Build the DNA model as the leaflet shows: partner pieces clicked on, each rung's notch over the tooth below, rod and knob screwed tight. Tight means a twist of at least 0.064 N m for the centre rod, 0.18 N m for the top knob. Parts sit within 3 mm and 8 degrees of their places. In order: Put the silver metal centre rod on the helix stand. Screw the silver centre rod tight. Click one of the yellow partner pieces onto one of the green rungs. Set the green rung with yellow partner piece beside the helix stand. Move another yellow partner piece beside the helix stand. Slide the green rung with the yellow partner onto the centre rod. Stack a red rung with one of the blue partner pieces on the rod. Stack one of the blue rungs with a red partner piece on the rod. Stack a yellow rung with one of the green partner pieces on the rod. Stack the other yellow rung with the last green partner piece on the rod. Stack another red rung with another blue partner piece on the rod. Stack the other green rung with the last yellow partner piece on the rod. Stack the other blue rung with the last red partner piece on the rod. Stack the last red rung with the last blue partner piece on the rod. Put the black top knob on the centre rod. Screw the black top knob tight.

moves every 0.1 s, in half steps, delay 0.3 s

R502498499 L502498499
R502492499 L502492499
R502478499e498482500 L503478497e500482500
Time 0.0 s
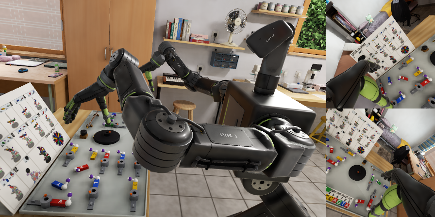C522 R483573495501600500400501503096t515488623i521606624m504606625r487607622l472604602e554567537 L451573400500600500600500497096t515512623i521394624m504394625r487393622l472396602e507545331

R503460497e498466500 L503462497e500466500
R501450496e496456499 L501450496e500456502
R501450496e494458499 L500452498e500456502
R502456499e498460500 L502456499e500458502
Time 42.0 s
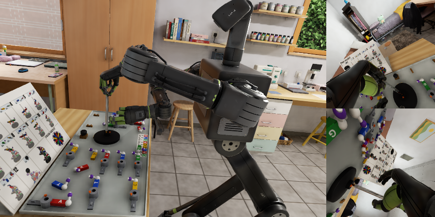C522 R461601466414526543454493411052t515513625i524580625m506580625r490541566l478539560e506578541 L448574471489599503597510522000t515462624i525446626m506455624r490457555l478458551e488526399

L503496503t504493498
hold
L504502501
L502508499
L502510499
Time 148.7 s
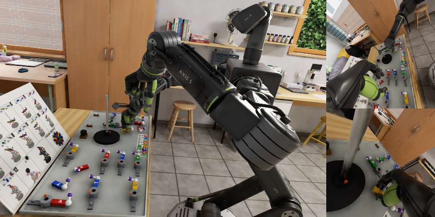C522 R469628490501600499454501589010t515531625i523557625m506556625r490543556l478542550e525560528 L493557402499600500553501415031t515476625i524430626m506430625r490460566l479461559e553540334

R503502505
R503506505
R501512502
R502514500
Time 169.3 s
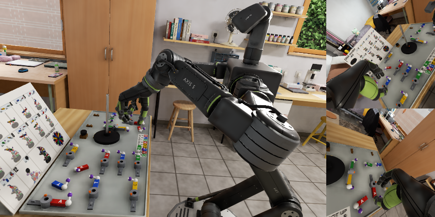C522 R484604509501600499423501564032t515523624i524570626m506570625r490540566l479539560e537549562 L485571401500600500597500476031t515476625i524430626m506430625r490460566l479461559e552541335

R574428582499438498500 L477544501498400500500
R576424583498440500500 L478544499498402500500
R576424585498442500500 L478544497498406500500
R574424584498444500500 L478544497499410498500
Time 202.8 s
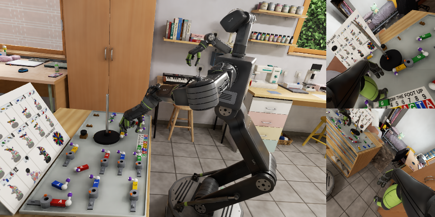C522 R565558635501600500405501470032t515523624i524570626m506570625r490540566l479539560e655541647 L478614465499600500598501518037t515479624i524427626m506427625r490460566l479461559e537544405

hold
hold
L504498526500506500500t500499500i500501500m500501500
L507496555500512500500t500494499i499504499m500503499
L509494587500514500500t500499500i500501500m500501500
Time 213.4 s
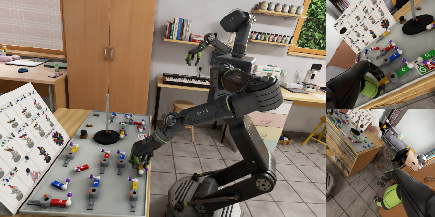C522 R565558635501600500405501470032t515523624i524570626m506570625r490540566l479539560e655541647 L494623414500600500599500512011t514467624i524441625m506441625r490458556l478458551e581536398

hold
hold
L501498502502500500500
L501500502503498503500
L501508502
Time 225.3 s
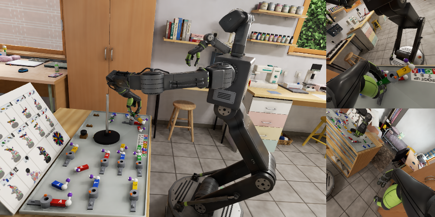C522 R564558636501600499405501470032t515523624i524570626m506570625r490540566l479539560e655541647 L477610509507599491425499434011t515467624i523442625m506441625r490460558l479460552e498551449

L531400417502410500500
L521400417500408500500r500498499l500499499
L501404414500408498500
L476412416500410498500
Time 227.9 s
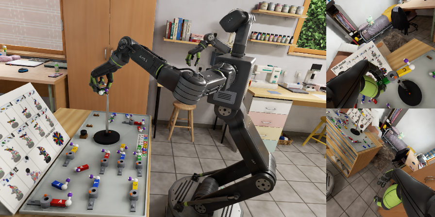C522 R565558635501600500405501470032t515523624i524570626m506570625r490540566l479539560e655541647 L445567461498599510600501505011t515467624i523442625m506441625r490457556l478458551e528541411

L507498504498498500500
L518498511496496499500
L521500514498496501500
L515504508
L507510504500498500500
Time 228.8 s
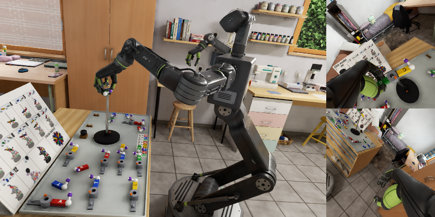C522 R565558635501600500405501470032t515523624i524570626m506570625r490540566l479539560e655541647 L449569463498600508600502508011t515467624i523442625m506441625r490457556l478458551e528542410

L502542500498500500500
L502554500
L502568500
L502578500
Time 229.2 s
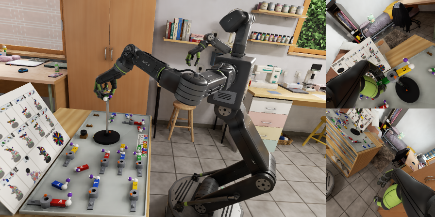C522 R565558635501600500405501470032t515523624i524570626m506570625r490540566l479539560e655541647 L449576463498600507600501508011t515467624i523441625m506441625r490457556l478458551e529542410

L502584500
L502584500
L502580500
L502570500
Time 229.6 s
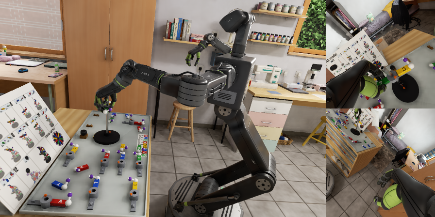C522 R565558635501600500405501470032t515523624i524570626m506570625r490540566l479539560e655541647 L449592463498600507600501508011t515467624i523441625m506441625r490457556l478458551e530543409

L502558500
L502546500
L500538500504500501500
L500534498506500499500
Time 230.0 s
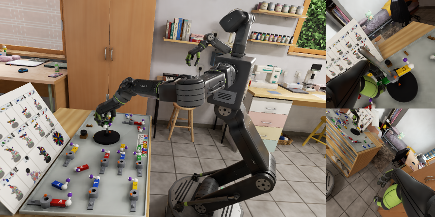C522 R565558635501600500405501470032t515523624i524570626m506570625r490540566l479539560e655541647 L449609463498600507600501508011t515467624i523441625m506441625r490457556l478458551e529545410

L502530499508500500500
L502520499506500501500
hold
hold
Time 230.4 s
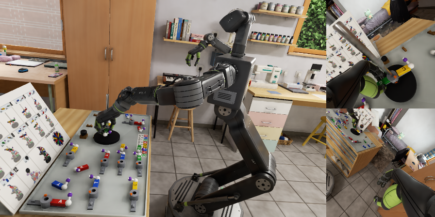C522 R565558635501600500405501470032t515523624i524570626m506570625r490540566l479539560e655541647 L449618463499599510600501508011t515467624i523441625m506441625r490457556l478458551e528546411

hold
L500500500500504500500
L500498500500506500500
L500500500
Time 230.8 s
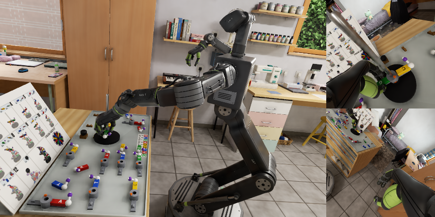C522 R565558635501600500405501470032t515523624i524570626m506570625r490540566l479539560e655541647 L449619463498599512600501508011t515467624i523441625m506441625r490457556l478458551e528546411

L502502500500502500500
L502502500
hold
hold
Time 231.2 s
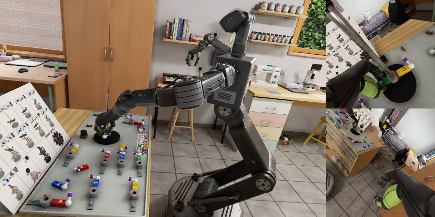C522 R565558635501600500405501470032t515523624i524570626m506570625r490540566l479539560e655541647 L448619463498599512600501506011t515467624i523441625m506441625r490457556l478458551e528546411

L502500500500502500500t500490497i500505498m500505498
L502500500500504500500t500501500i500501500m500501500
Lt500502500i500498500m500498500
L502496500t500504500i499496500m500496500
L502474500t500509500i500490500m500489500r500501502l500501501
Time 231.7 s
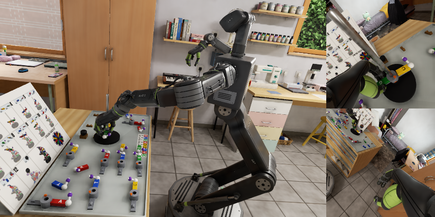C522 R565558635501600500405501470032t515523624i524570626m506570625r490540566l479539560e655541647 L448620463498599512600502505011t515467624i523441625m506441625r490457556l478458551e528546411

L500442498500496500500i500490500m500490500r500503503l501502505
L500408484498498500500t500504500i501494500m500494500r500502506l500501504
L505388472498502500500r500501504l501502504
L530400477498504500500l500501504
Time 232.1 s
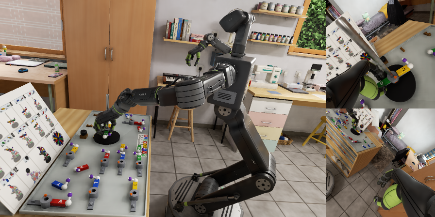C522 R565558635501600500405501470032t515523624i524570626m506570625r490540566l479539560e655541647 L449616463498599512600501504026t515474624i523434626m506433625r490458557l478459551e529546410

L560428492496504499500r500500502l501501504
L586460525496504499500r500500502
L603484560496506499500r500500502
L589502592496506499500r500500502l500500501
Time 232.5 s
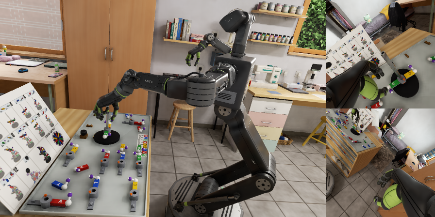C522 R565558635501600500405501470032t515523624i524570626m506570625r490540566l479539560e655541647 L453595458498599510600501503032t515476624i524430625m506430625r490460562l478461557e536542406

L556512615498506500500r500500502
L516522628499506498500r500500502
L484526630497506497500
L460526628496506499500e379538600
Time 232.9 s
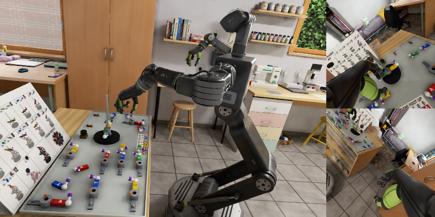C522 R565558635501600500405501470032t515523624i524570626m506570625r490540566l479539560e655541647 L472592473498600507600502499032t515476624i524430625m506430625r490460565l479461559e541540404

L448524625496506499500
L442522619496506501500
L440528617498506501500
L435532614498504501500
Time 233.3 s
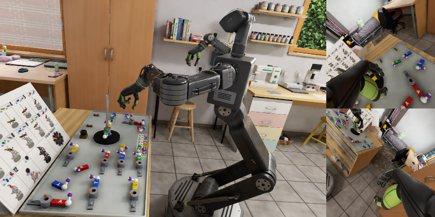C522 R564558635501600500405501470032t515523624i524570626m506570625r490540566l479539560e654541647 L468598501500600505600500494031t515476624i524430625m506430625r490460566l479461560e517548420

L434538607498504501500
L436546591498506501500e471522602
L442550568e484520583
L459542533500502502500e494520550
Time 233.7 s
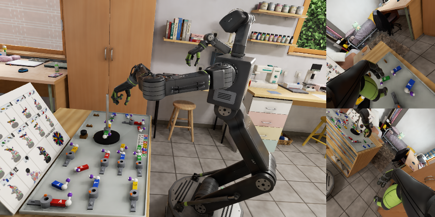C522 R565558636501600500405501470032t515523624i524570626m506570625r490540566l479539560e654541647 L453604527501600502600500491031t515476624i524430625m506430625r490460566l479461560e500555446

L476534504500502502500e500514516
L488522491
L494514490
L498508493
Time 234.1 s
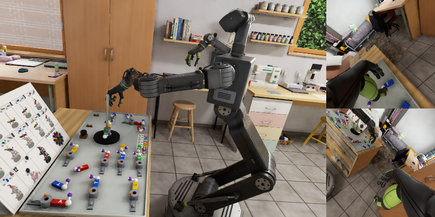C522 R565558636501600499405501470032t515523624i524570626m506570625r490540566l479539560e655540647 L443614540501600500599499488031t515476624i524430625m506430625r490460566l479461560e495559465

hold
hold
hold
hold
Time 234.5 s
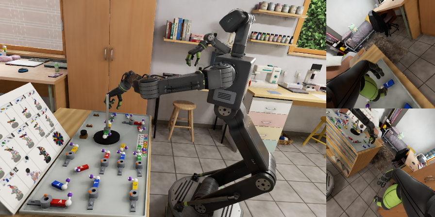C522 R565558636501600500405501470032t515523624i524570626m506570625r490540566l479539560e655541647 L441617539500600500599500488031t515476624i524430625m506430625r490460566l479461560e495561465

hold
L499496496
hold
L501496496
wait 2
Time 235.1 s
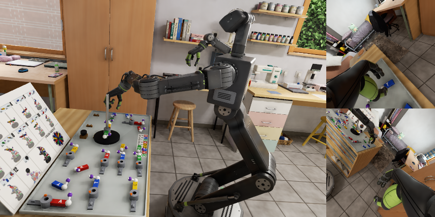C522 R565558636501600499405501470032t515523624i524570626m506570625r490540566l479539560e655541647 L441617538500600500599500488031t515476624i524430625m506430625r490460566l479461560e495561464

hold
L500524498500502500500t500498500i500502500m500501500
L500546500t501491499i499505499m500505499r500500498l500500499
L500548498t500497500i500502500m500502500r499500500l501500500
L502536499501500502500t500490498i499505499m500505499r500500498l500499498
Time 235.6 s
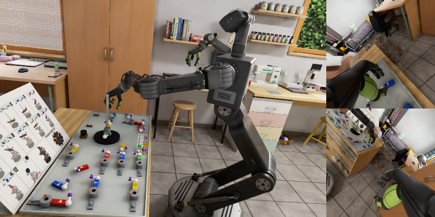C522 R565558636501600499405501470032t515523624i524570626m506570625r490540566l479539560e655541647 L441617538500600500599500488031t515476624i524430625m506430625r490460566l479461560e495561464

L502526499t499504501i500499501m500499501r500500501l500500501
L502516499l500500501
hold
Lm500499500
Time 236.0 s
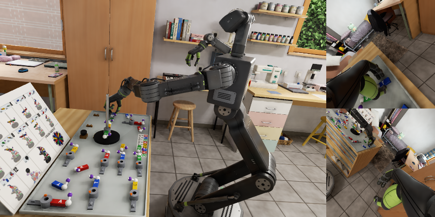C522 R565558636501600499405501470032t515523624i524570626m506570625r490540566l479539560e655541647 L441627539500600501599500487022t515470624i523434625m506433625r490460565l479461559e496565465

hold
Lt500503500i501499499
Lt500496500i501506500m500505500
Li500505500
L500500498i500505500m500506500
Lt501495500i500506500m500506500
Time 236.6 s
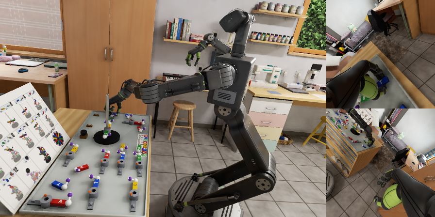C522 R565558636501600500405501470032t515523624i524570626m506570625r490540566l479539560e655541647 L441629539499600501599501487025t515473624i524433625m506432625r490460566l479461560e497566466

Lt501494500i500506500m500506500
Li500506500m500506500
Lt501497499i500507499m500506499
Lt501491497i499503498m500503498
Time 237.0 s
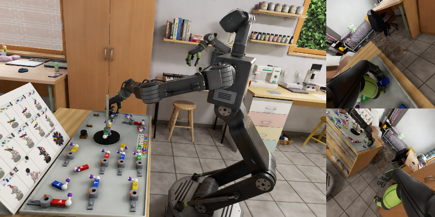C522 R565558636501600499405501470032t515523624i524570626m506570625r490540566l479539560e655541647 L441628539499600501599501487016t514471625i524440626m506440626r490460566l479461560e497566466

Lt502482494i498506497m500505496r500500498l500500498
Lt503474491i497508496m499508495r500500497l501500497
Lt503474491i498510496
Lt503476492m499509496r500500497l501499497
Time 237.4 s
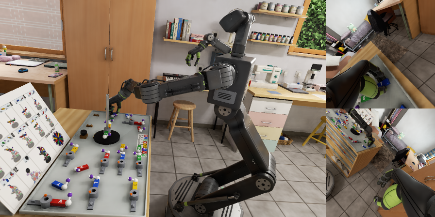C522 R565558636501600499405501470032t515523624i524570626m506570625r490540566l479539560e655541647 L441629539500600501599501487013t514471625i524444625m506443625r490460566l479461560e497566466

Lr500500497
L501496496l500500498
L501480496500504500500r500500497l500500498
L504462493500512500500
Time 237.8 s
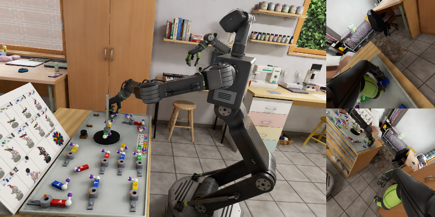C522 R565558636501600499405501470032t515523624i524570626m506570625r490540566l479539560e655541647 L441629539500600501599501487011t514469624i524444625m506443625r490460562l479460556e497566466

L517458480500532500500m500510495r500499497l500499498
L531466465500550500500e510470426
L539478458500564500500e516468419
L540484456502574500500r499499499l500499498
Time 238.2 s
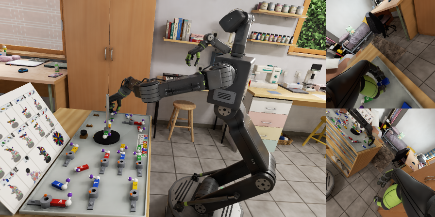C522 R564558636501600499405501470032t515523624i524570626m506570625r490540566l479539560e655541647 L442624538500600500598500479011t514469624i524444625m506443625r490460559l479460554e496565464

L539486458502576499500
L537488460500574498500e519472447
L536490462500572500500m498510495r500499499
L534490463502572500500
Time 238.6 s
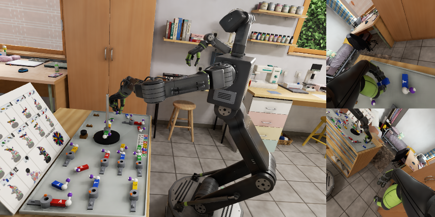C522 R565558636501600500405501470032t515523624i524570626m506570625r490540566l479539560e655541647 L450619529499600500576501435011t514469624i524444625m507443625r490459557l478459552e500558447

L536494462502570499500
L539498460500568498500
L532506471500560500500
L515514489500546500500
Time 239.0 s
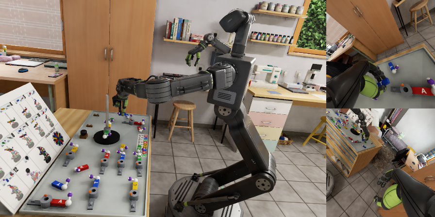C522 R565558636501600499405501470032t515523624i524570626m506570625r490540566l479539560e654541647 L458618521499600501531501405011t514469624i524444625m506443625r490458556l478458551e504555437

L501518502500528498500
L497516505500512498500
L497508503
hold
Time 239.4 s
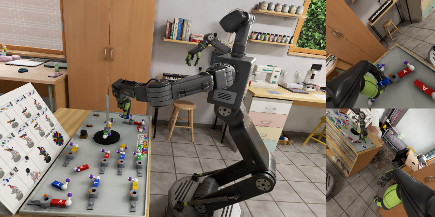C522 R565558635501600500405501470032t515523624i524570626m506570625r490540566l479539560e654541647 L463620517499600501491501400011t514469624i524444625m506443625r490458556l478458551e505557436

hold
hold
hold
L503500505
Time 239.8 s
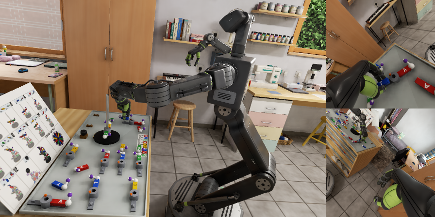C522 R565558636501600500405501470032t515523624i524570626m506570625r490540566l479539560e655541647 L462622518500600501489501401011t514469624i524444625m506443625r490458556l478458551e504559438

L504502507498498500500
L505506505
L502508500
L500510498
L500508498
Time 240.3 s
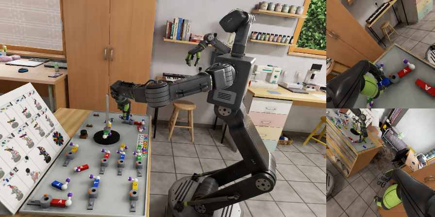C522 R564558636501600500405501470032t515523624i524570626m506570625r490540566l479539560e655541647 L463622518500600500489500401011t514469624i524444625m506443625r490458556l478458551e504559439

L502504499
hold
hold
hold
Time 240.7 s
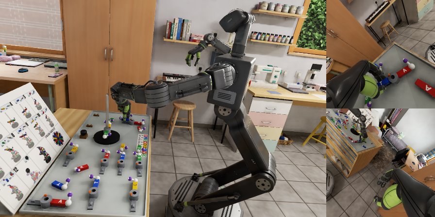C522 R565558636501600500405501470032t515523624i524570626m506570625r490540566l479539560e655541647 L463625519500600500490500401011t514469624i524444625m506443625r490458556l478458551e504560439

L500504498
L499510498501500502500
L500512500
L500512498e497502505
L502508499e497498503
